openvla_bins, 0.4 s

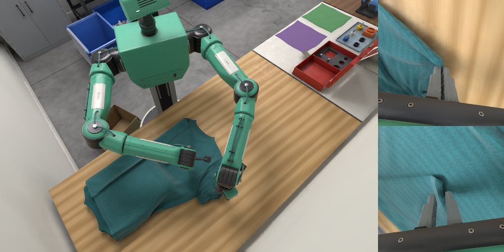R -7 164 1117, 1 16 99, 14 98 -16, 16. L 156 291 1003, 6 51 86, 48 74 -48, 2. Base. Camera 1900, -7 -51 -86

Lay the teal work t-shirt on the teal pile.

109 119 88 107 138 143 69 128 128 128 128 128 128 1 128 128 128
